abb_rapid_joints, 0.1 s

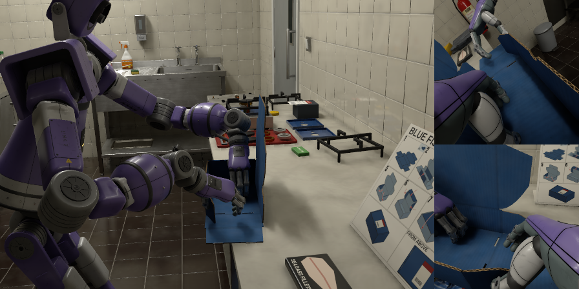R joints 30 55 -41 125 28 -47 75, 416 -118 911, 5 54 -84, 100 -9 0, 58, tips 15 9 125, 21 82 125, 4 82 125, -12 82 121. L joints 62 28 -52 79 82 -74 -62, 477 66 877, 0 0 -100, 8 100 0, 54, tips 15 -12 124, 21 -81 125, 4 -81 125, -13 -83 121. Torso joints 494. Base. Camera 334 -1279 1420, 6 96 -28, 100 -8 -4
T_ROB_R: MoveAbsJ [30.1,55.1,-41.3,124.6,27.7,-46.7,75.5], vmax, fine, tool0;
T_ROB_R: g_MoveTo 57.6;
T_ROB_R: Set_thumb [15.0,9.5,124.7];
T_ROB_R: Set_index [20.9,82.0,125.4];
T_ROB_R: Set_middle [3.8,82.1,125.3];
T_ROB_R: Set_ring [-12.4,82.5,121.5];
T_ROB_L: MoveAbsJ [62.2,28.4,-51.5,79.0,82.1,-74.1,-62.5], vmax, fine, tool0;
T_ROB_L: g_MoveTo 54.4;
T_ROB_L: Set_thumb [14.7,-11.7,124.2];
T_ROB_L: Set_index [21.2,-81.0,125.1];
T_ROB_L: Set_middle [3.9,-81.2,124.9];
T_ROB_L: Set_ring [-12.5,-82.6,121.1];
Set_torso [493.6];
Set_base [0.0,0.0,0.0];

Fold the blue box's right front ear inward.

T_ROB_R: MoveAbsJ [37.2,48.9,-43.9,120.5,28.2,-54.1,72.1], vmax, fine, tool0;
T_ROB_R: g_MoveTo 54.8;
T_ROB_R: Set_thumb [15.3,11.3,124.7];
T_ROB_R: Set_index [20.8,82.6,125.3];
T_ROB_R: Set_middle [3.6,82.8,125.3];
T_ROB_R: Set_ring [-12.4,82.3,121.5];
T_ROB_L: MoveAbsJ [61.9,28.3,-51.7,78.3,81.9,-73.8,-63.1], vmax, fine, tool0;
T_ROB_L: g_MoveTo 54.5;
T_ROB_L: Set_thumb [14.7,-12.1,124.3];
T_ROB_L: Set_index [21.1,-81.5,125.3];
T_ROB_L: Set_middle [3.8,-81.6,125.3];
T_ROB_L: Set_ring [-12.5,-82.8,121.1];
Set_base [-0.1,0.1,0.0];
